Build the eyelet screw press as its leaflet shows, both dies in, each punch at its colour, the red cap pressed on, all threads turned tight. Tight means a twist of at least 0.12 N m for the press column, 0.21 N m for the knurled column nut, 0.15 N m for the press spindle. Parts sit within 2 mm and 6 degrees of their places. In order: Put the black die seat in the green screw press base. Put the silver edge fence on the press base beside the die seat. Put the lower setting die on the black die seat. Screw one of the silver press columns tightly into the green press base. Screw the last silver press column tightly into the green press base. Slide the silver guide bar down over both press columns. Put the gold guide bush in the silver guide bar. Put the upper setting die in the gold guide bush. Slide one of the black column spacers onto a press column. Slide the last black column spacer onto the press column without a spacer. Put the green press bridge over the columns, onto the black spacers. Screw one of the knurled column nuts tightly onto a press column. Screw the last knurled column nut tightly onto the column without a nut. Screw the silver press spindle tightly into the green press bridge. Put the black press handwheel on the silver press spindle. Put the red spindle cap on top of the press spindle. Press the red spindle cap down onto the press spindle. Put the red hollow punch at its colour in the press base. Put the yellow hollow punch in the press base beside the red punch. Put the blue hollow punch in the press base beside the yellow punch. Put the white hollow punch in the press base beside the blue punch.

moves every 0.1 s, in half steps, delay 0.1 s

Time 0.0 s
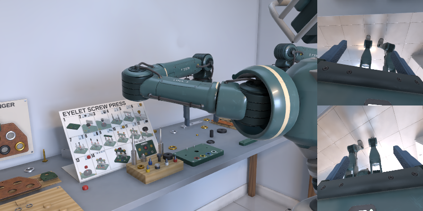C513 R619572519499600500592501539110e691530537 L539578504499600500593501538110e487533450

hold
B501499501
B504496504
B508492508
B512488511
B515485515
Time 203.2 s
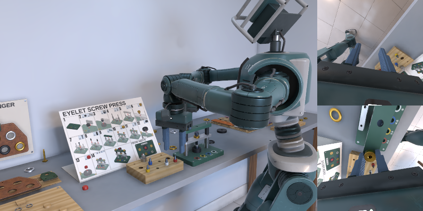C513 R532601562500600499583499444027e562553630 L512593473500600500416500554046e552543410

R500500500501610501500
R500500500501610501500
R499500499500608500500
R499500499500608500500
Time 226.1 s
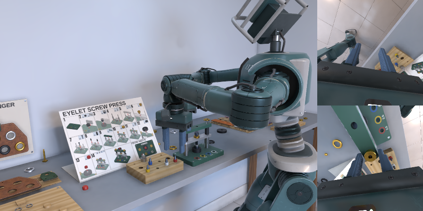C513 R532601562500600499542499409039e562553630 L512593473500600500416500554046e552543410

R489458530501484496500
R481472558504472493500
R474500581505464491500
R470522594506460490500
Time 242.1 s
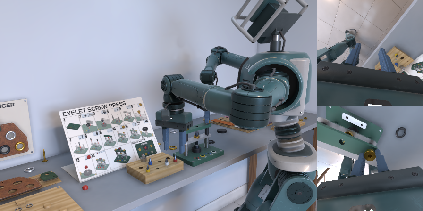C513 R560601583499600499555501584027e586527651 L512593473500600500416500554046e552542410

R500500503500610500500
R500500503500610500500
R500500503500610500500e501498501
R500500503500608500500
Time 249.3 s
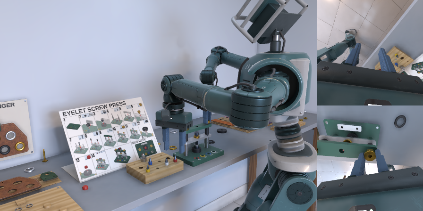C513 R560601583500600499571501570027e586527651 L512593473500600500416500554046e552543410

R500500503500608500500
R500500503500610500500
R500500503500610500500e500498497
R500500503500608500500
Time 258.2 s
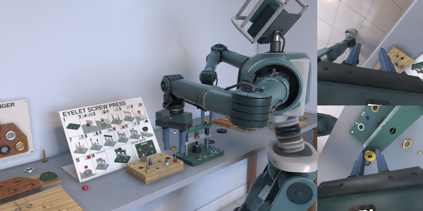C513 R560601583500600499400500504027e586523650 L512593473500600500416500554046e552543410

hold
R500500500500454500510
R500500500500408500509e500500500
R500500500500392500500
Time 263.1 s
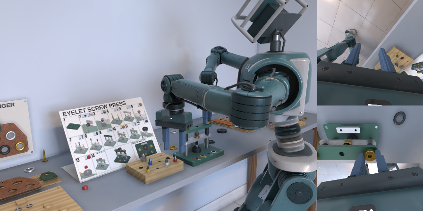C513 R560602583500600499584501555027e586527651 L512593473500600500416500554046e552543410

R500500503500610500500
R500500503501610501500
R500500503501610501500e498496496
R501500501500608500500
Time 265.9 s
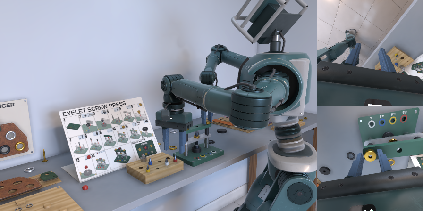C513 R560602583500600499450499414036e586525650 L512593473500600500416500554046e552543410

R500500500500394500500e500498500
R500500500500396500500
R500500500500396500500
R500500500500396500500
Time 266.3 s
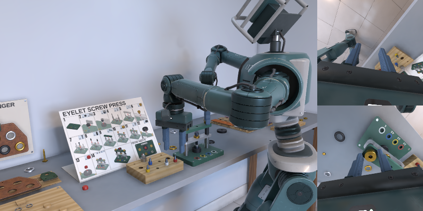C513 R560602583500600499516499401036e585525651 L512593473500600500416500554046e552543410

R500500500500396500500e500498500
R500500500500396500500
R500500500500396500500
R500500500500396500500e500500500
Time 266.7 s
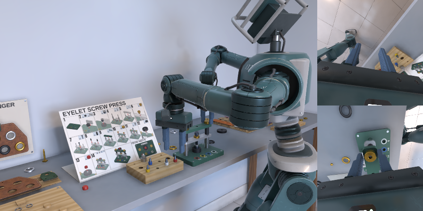C513 R560602583500600499581500442036e586526651 L512593473500600500416500554046e552543410

R500500500500398500500
R500500500500398500500
R500500500500396500500
R500500500500396500500e498498496
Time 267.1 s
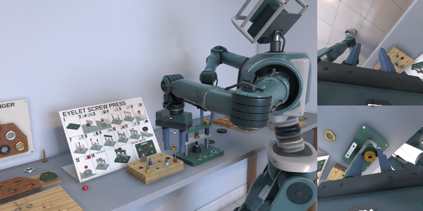C513 R560602583499600499599501516036e586527651 L512593473500600500416500554046e552543410

R500500500500396500500
R500500500501396499500
R500500500501396499500
R500500500500396500500e500500500
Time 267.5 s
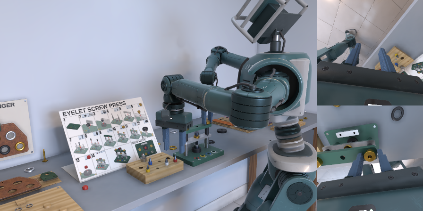C513 R560602583500600499550501586036e585527651 L512593473500600500416500554046e552543410

R500500500500402500500
R500500500500440500500
R500500500500478500500
hold
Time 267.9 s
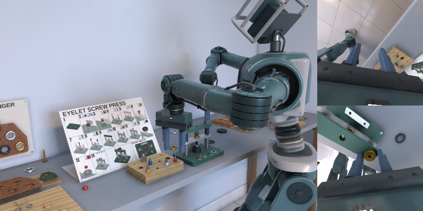C513 R560602583500600499505501600036e585527651 L512593473500600500416500554046e552543410

hold
R500500500500502500464
hold
hold
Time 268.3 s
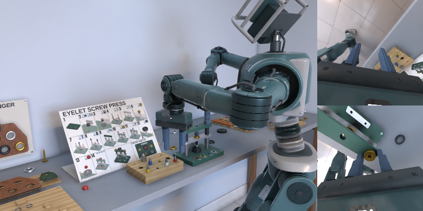C513 R560602583500600499506501600029e585527651 L512593473500600500416500554046e552543410

hold
R499500501500506500500
R499500501500544500500
R500500500500584500500e500496500
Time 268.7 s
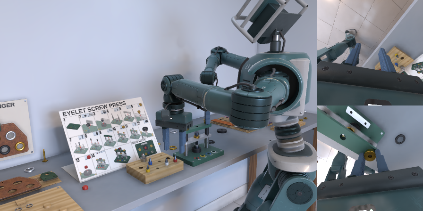C513 R560602583500600499520501598027e585527651 L512593473500600500416500554046e552543410

R499500501500602500500
R499500501500608500500e500492497
R500500503500608500500
R500500503500606500500
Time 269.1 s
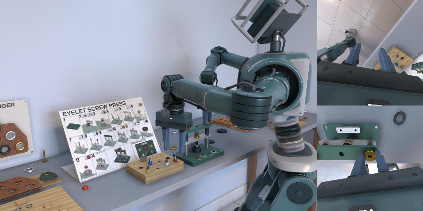C513 R560602583500600499577501563027e585526651 L512593473500600500416500554046e552543410

R500500503500606500500
R500500503501606501500e500496500
R501500501501606501500
R501500501500602500500e501494499
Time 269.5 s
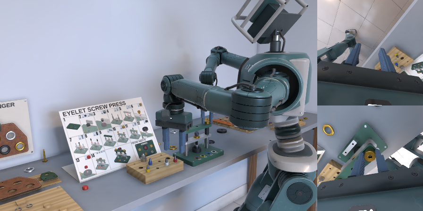C513 R560602583500600499598500480027e585526651 L512593473500600500416500554046e552543410

R501500501500584500500
R501500501500568500500
R500500500500558500500
R500500500500552500500
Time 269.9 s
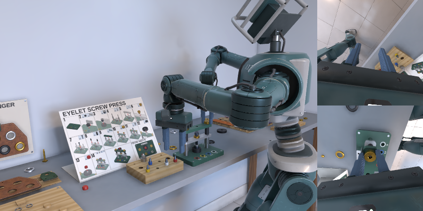C513 R560602583500600499577500436028e586526651 L512593473500600500416500554046e552543410

R500500500500532500500
hold
R500500500500502500500
hold
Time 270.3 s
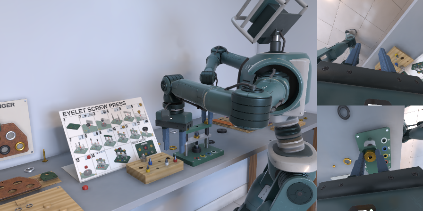C513 R560602583500600499564499423027e586526651 L512593473500600500416500554046e552543410

R500500500500502500510 L500500500500500500492
hold
hold
hold
R500498500 L497502503
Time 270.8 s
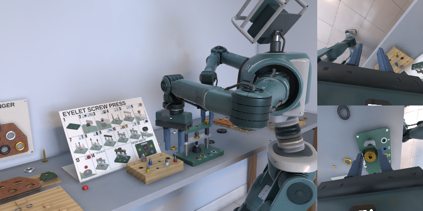C513 R560602583500600499563499422037e586526651 L512593473500600500416500554038e552543410

R500482500 L491508519500494500500
R502464504500498500500e514476502 L485514538500488500500
R500452524 L477520557500480500500
R500452545 L470526570500472500500
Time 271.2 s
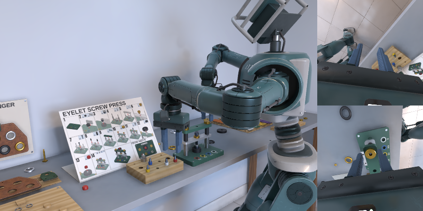C513 R560595585499600499564500423037e590522652 L509596481500600500411500546038e545543415

R502470571 L466528577500468500500
R504492589 L465528579500468500500
R505502597501500499500 L465528576500466500500
R505504597 L468528573500466500500
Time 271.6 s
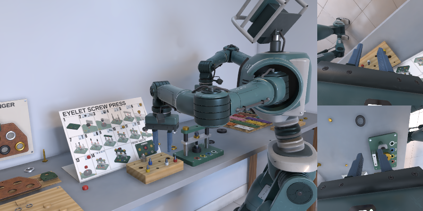C513 R560592603499600499564500423037e608527660 L501602498500600500403500523038e531547429

R506504596 L469528571500466500500
R506504593501500499500 L469526571501466501500
R504504586 L469526571501466501500
R503504575 L467526570500466500500e469508569
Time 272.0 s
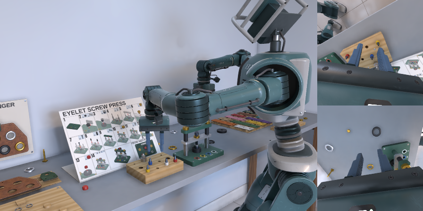C513 R561592623500600499564499423037e624534663 L495608514500600500400500497038e522550443

R502502561 L465528573500466500500
R503502548 L464528577500466503500
R502500525 L466528574500470503500
R499500507 L470524567501474501500
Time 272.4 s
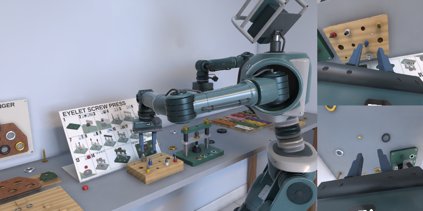C513 R562593633500600499564500423037e630537663 L487614530500600499404500472038e516553461

L475520555500480500500
L480516544500486500500
L489508525
L496502507501498501500
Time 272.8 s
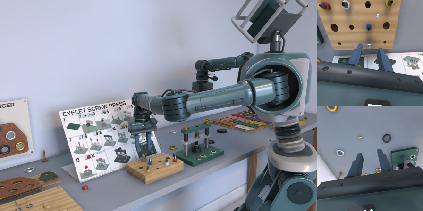C513 R561593634500600500564500423037e630537663 L483618540501600499408500461038e515555472

hold
hold
L501514501
L501528501499502501500
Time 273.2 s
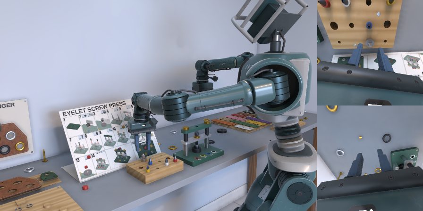C513 R561593634500600500564500423037e630537663 L483620540500600500408500461038e515556472

L501538501
L500540500
L500538500
L500530500501500501500
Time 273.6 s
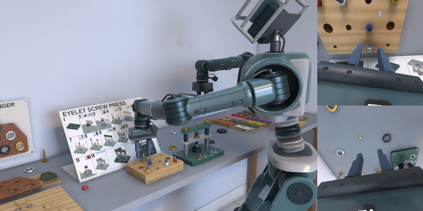C513 R561593633500600500564500423037e630537663 L483627540500600499408499462038e516559474

L500516500
hold
hold
L500500500500500500463
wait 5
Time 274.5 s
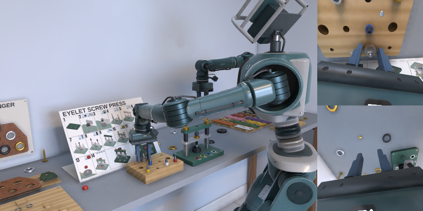C513 R561593633500600500564500423037e630537663 L483629540499600500408499462037e516560473

hold
hold
L500498500
L500482500
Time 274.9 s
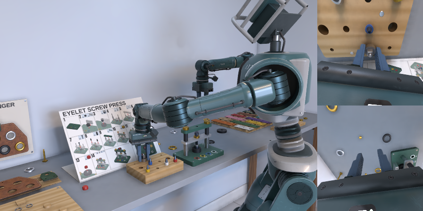C513 R561593633500600500564500423037e630537663 L483629540499600500408499462025e516560473

L500460500
L501440501
L509426505
L529424515
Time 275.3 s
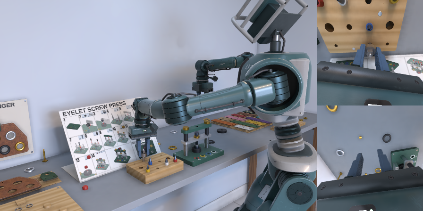C513 R561593633500600500564500423037e630537663 L483620540499600500408499462025e515555472

L551430527
L566442537
L573448541
L576452541
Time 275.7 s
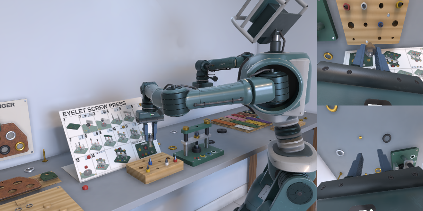C513 R561593633500600500564500423037e630537663 L495605547499600500408499462025e514549474

L576452541
L575452542
L575452542499500499500
L578454542
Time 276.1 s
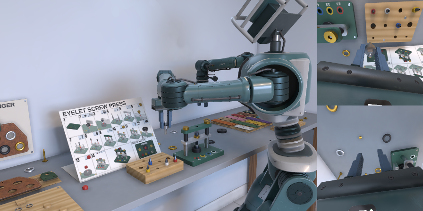C513 R561593633500600500564500423037e630537663 L514593557499600500408499462025e514545482

L578460542
L579474543
L581490545
L573508541
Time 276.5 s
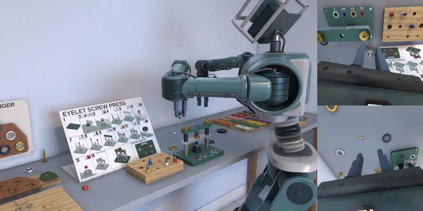C513 R561593633500600500564500423037e630537663 L529587566499600500408499462025e516542494

L563520534
L553522528
L540518522
L521510513
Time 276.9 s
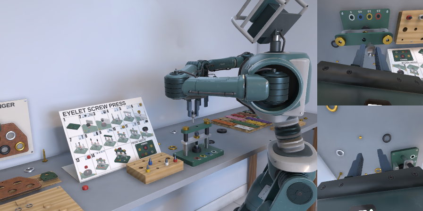C513 R561593633500600500564500423037e630537663 L542591573499600500408499462025e518543503

hold
hold
hold
L501500499
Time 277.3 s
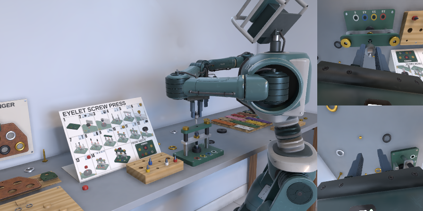C513 R561593633500600500564500423037e630537663 L544592574499600500408499462025e519544503

L501504499500502500500
L501508499500504500500
L501510499500504500500
L501512499
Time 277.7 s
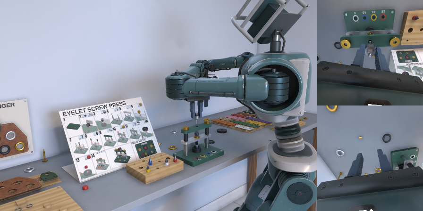C513 R561593633500600500564500423037e630537663 L544593574499600500407499464025e519544503

L501512499
L500510500
L500510500
L500510500
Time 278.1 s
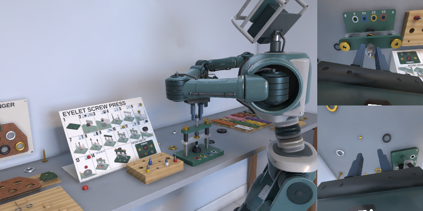C513 R561593633500600500564500423037e630537663 L544596573499600500407499464025e519546503

L500510500
L499512499
L499512499
L500510500
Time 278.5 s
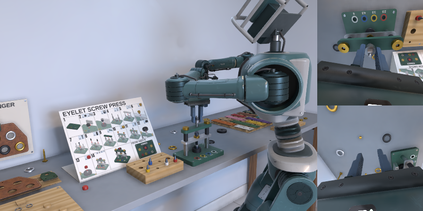C513 R561593633500600500564500423037e630537663 L544599573499600500407499464025e519547503

L501510501
L501508501
hold
hold
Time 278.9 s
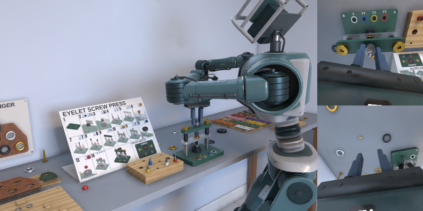C513 R561593633500600500564500423037e630537663 L544600573499600500407499464025e519548503

L500498500500546500500
L500498500500592500500
L500498500500608500500
L500498500500608500500
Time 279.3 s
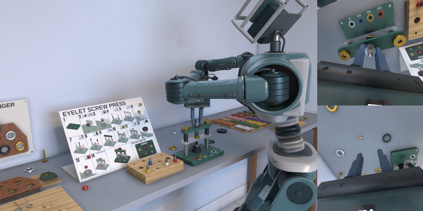C513 R561593633500600500564500423037e630537663 L544600573499600500401499517025e519547503

L500498500500610500500
L500498500500610500500
L500498500499608501500
L500498500499608501500
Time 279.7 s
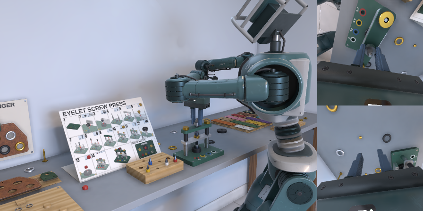C513 R561593633500600500564500423037e630537663 L544600573499600500437499578025e518546503

L500498500499608501500
L500498500500610500500
L500498500499610501500
L500498500499608501500
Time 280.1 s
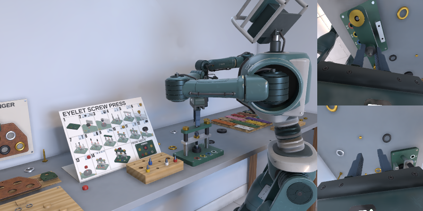C513 R561593633500600500564500423037e630537663 L544600573499600500514500599025e518545503

L500498500499608501500
L500498500499608501500
L500498500499610501500
L500498500499608501500
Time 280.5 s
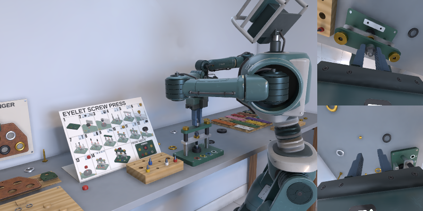C513 R561593633500600500564500423037e630537663 L544600573499600500582500557025e518545502

L500498500499608501500
L500498500499602501500
L500498500499562501500
L500498500499522501500
